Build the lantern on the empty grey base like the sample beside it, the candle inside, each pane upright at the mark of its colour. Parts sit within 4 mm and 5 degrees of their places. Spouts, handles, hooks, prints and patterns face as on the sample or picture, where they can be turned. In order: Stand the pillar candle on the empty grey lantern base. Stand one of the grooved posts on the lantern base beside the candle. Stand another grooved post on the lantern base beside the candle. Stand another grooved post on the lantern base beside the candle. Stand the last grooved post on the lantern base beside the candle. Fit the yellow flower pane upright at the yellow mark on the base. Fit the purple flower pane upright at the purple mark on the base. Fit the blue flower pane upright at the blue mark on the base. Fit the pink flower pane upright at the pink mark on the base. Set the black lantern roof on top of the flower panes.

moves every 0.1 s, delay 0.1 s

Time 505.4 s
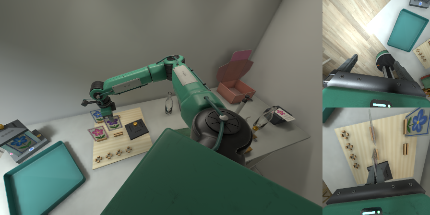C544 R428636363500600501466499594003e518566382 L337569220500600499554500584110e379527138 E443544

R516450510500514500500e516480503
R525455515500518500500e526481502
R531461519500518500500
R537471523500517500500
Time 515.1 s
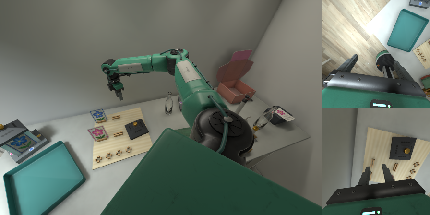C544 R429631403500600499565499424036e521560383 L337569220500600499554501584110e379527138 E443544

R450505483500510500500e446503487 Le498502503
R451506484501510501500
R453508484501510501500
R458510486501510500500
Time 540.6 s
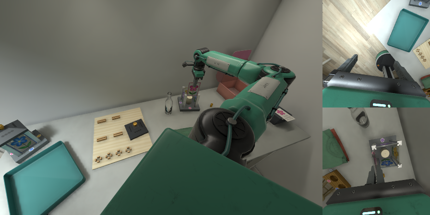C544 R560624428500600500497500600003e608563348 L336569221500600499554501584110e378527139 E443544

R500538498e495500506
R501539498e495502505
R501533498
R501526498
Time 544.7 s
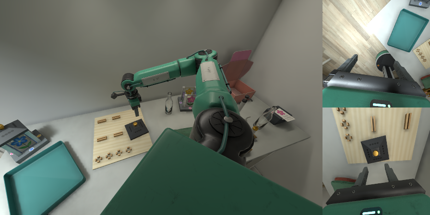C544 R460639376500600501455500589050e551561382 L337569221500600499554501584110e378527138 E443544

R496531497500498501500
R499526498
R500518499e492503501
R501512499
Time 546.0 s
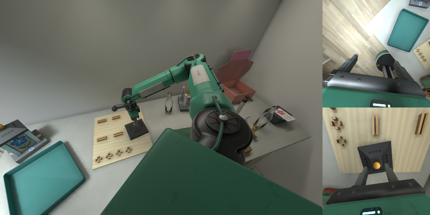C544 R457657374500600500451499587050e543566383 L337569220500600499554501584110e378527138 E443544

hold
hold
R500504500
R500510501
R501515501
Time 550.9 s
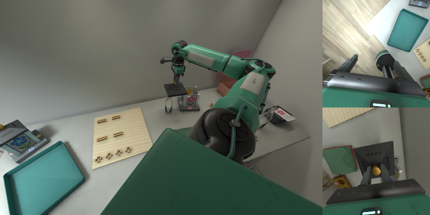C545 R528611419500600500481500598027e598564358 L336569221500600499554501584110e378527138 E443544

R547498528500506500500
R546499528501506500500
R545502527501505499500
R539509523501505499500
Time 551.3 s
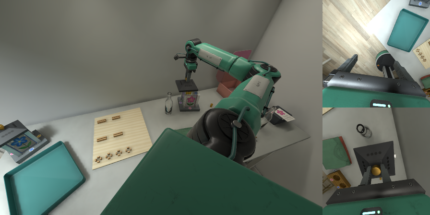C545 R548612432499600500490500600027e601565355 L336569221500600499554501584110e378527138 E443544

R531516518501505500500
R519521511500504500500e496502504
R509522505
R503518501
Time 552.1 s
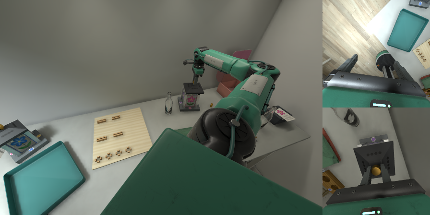C545 R563626441500600500497500600027e601564355 L336569221500600499554501584110e378527138 E443544

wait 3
R499497498
hold
R500497498
R500497498
hold
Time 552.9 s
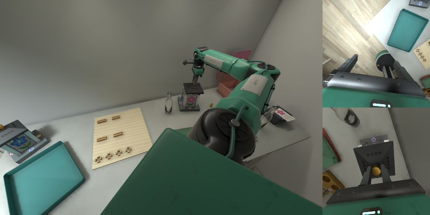C545 R563626441500600500497500600027e601564355 L336569221500600499554501584110e378527138 E443544

R499498498
R495500498
R490502498
R492503498
R498503498
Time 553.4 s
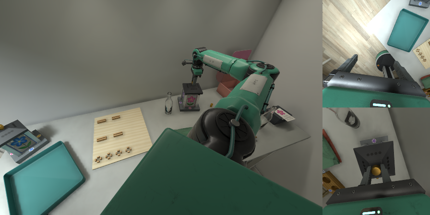C545 R560626441500600500497500600027e600564356 L336569221500600499554501584110e378527138 E443544

R501503498
R501503498
R500504498
R500504499
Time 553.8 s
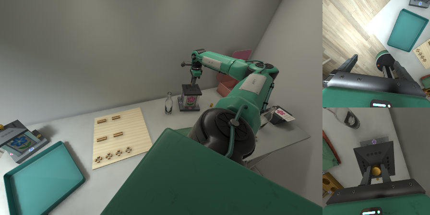C545 R560629440500600500497500600027e600564356 L336569221500600499554501584110e378527138 E443544

R500504499
R500504498
hold
hold
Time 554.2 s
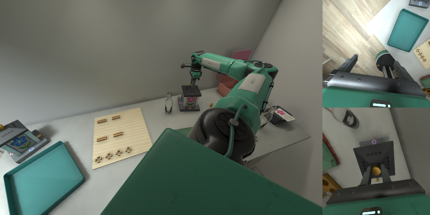C545 R560632440500600500497500600027e599564357 L336569221500600499554501584110e378527138 E443544

hold
hold
R501500499501500500518
hold
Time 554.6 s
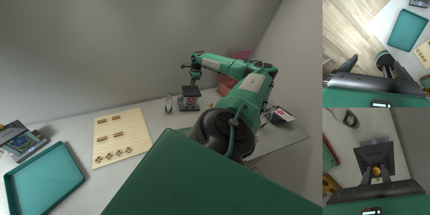C544 R560632441500600500497500600027e599564357 L336569221500600499554501584110e378527138 E443544

hold
hold
R500497498
R500491498
R500483499500500500535
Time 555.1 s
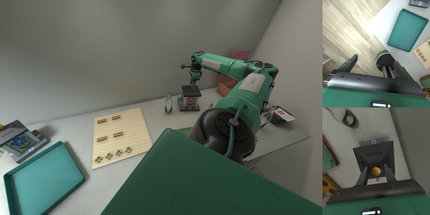C544 R560632440500600501497499600045e600564356 L336569221500600499554501584110e378527138 E443544

R500474498e500503500
R500467496e502503498
R498464488e506502494
R496467479e509503491
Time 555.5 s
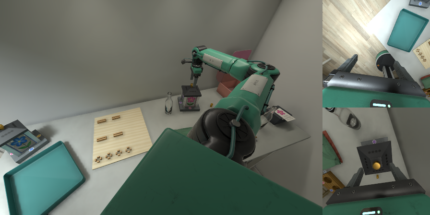C545 R560622440500600501498499600080e601564355 L336569221500600499554501584110e378527138 E443544

R495475474
R495484474
R496490478
R496493483
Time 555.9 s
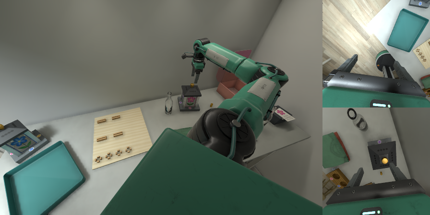C544 R558611430500600501498499600080e606566350 L336569221500600499554501584110e378527139 E443544

R498496490
hold
hold
hold
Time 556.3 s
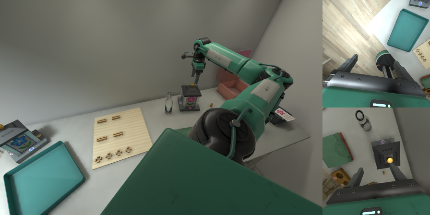C544 R557609426500600501498499600080e608566348 L336569221500600499554501584110e378527139 E443544

hold
hold
R500498498
hold
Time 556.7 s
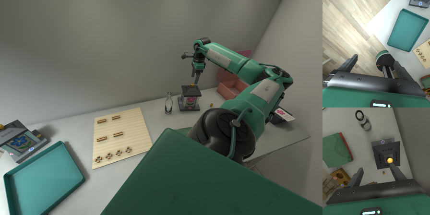C544 R557609426500600501498499600080e607566348 L336569221500600499554501584110e378527139 E443544

hold
hold
hold
hold
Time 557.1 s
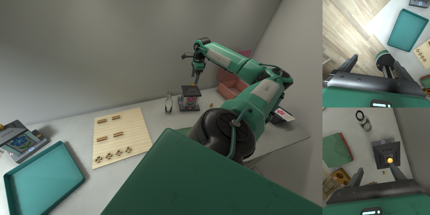C544 R557609426500600501497499600080e607566348 L336569221500600499554501584110e378527139 E443544

done
